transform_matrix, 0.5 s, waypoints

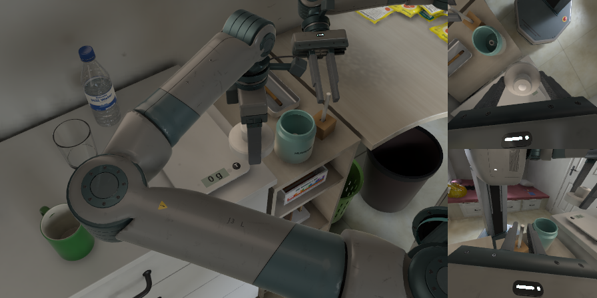R 463 -152 874, -69 63 -34, 67 74 0, 26. L 487 98 926, -5 0 -100, -73 68 4, 92. Base. Camera 119 554 1661, 43 -43 -79, -73 -68 -2
right matrix: -0.251 0.674 -0.694 0.463 0.235 0.738 0.632 -0.152 0.939 -0.004 -0.344 0.874; gripper: 0.026
left matrix: -0.681 -0.731 -0.054 0.487 -0.731 0.682 -0.005 0.098 0.040 0.036 -0.999 0.926; gripper: 0.092
base: 0.000 0.000 0.000

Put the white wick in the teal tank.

right matrix: -0.252 0.675 -0.694 0.463 0.226 0.738 0.636 -0.152 0.941 0.003 -0.339 0.874; gripper: 0.008
left matrix: -0.681 -0.731 -0.053 0.487 -0.731 0.682 -0.005 0.097 0.040 0.035 -0.999 0.926; gripper: 0.082
